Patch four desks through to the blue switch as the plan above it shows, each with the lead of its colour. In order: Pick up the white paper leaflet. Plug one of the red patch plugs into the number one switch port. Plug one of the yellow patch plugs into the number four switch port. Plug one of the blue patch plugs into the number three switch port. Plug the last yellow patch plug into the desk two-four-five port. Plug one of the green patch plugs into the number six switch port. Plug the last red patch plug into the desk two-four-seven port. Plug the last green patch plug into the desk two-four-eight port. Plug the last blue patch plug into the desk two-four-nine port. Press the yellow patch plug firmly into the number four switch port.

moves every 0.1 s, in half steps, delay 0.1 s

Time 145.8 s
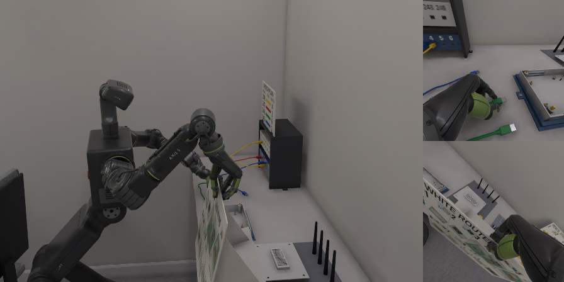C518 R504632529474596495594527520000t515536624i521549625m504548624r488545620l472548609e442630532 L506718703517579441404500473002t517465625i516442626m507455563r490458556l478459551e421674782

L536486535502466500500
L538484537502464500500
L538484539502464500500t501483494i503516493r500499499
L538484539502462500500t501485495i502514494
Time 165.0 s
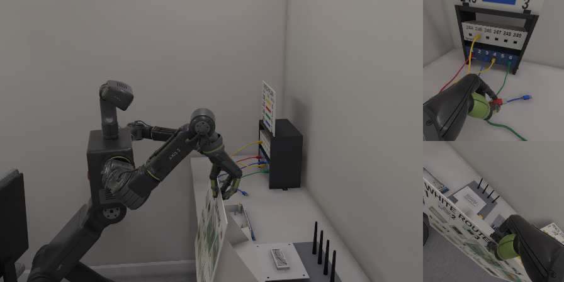C518 R504632529474596495594527520000t515536624i521549625m504548624r488545620l472548609e442630532 L514700752541575448422499437001t514466625i516444626m506455563r490458556l478458551e404668789

L543472514500462498500e554516486
L543472516498462498500e554510486
L543472516498462498500e560514481
L543474516500462500500
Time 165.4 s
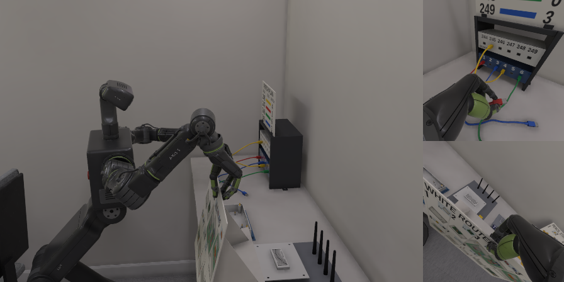C518 R504632529474596495594527520000t515536624i521549625m504548624r488545620l472548609e442630532 L523695755553574459440499420001t514466625i516444626m506455563r490458556l478458551e413670786

L543474518500462498500
L543474518500462498500
L541474518500464498500
L541474518500464498500
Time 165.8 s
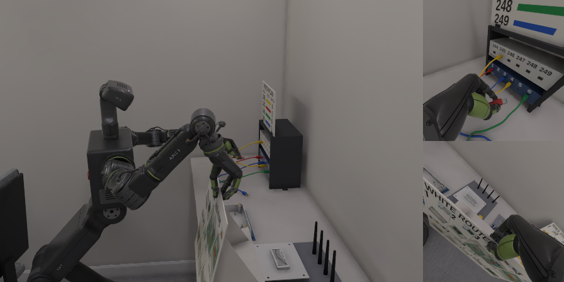C518 R505632529474596495594527520000t515536624i521549625m504548624r488545620l472548609e442630532 L533690759563573475465498406001t514466625i516444626m506455563r490458556l478458551e427673780

L541476520500462498500
L544476522500462498500
L544476522500464498500e566482454
L543478520500466498500e562478452
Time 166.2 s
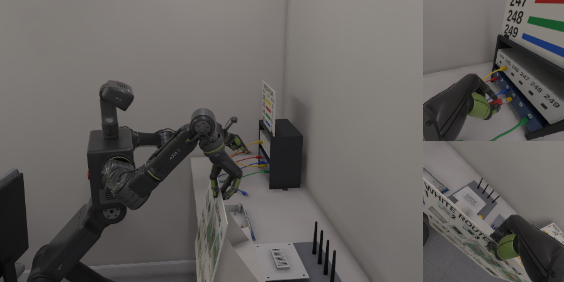C518 R505632529474596495594527520000t515536624i521549625m504548624r488545620l472548609e442630532 L545684764569572496496498400001t514466625i516444626m506455563r490458556l478458551e444671769

L541482516500474498500e554476456
L540486512500484498500e544482459
L532490509500492498500e532486469
L519496505
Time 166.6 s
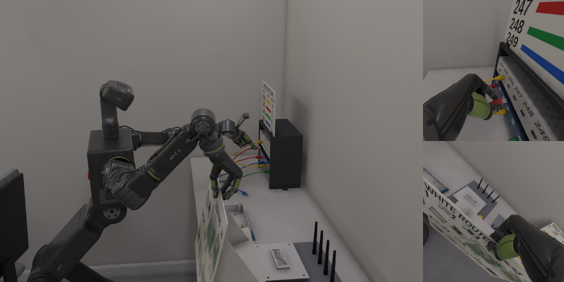C518 R505632529474596495594527520000t515536624i521549625m504548624r488545620l472548609e442630532 L553681767569572506512497401001t514466625i516444626m506455563r490458556l478458551e452668762

L507498503
hold
hold
hold
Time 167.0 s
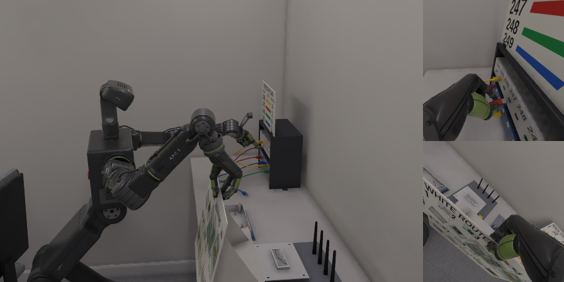C518 R504632529474596495594527520000t515536624i521549625m504548624r488545620l472548609e442630532 L556681768569572507513497401001t514466625i516444626m506455563r490458556l478458551e455667760

hold
hold
L498498502500498500500
L498498502501498504500
